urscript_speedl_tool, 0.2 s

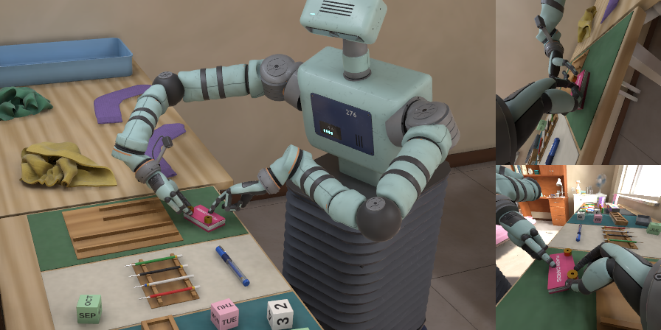R -113 838 1471, 68 73 12, 18 0 -98, 11, tips 13 22 104, 13 56 105, 6 37 62. L -8 855 1457, -28 93 -24, 96 27 -7, 0, tips 28 -65 79, 24 -92 102, 5 -34 53. Base. Camera 868, 2 44 90, 100 -4 0

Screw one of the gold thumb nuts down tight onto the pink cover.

speedl(in_tool([0.001, 0.000, -0.001, -0.03, 0.10, 0.09]), a=5) # right
rq_move(219) # right
set_thumb([0.000, 0.000, 0.000]) # right
set_index([0.000, 0.000, 0.000]) # right
set_middle([0.000, 0.000, 0.000]) # right
speedl(in_tool([0.000, 0.000, 0.000, 0.00, 0.00, 0.00]), a=5) # left
rq_move(255) # left
set_thumb([0.000, 0.000, 0.000]) # left
set_index([0.000, 0.000, 0.000]) # left
set_middle([0.000, 0.000, 0.000]) # left
set_base([0.000, 0.000, 0.00])
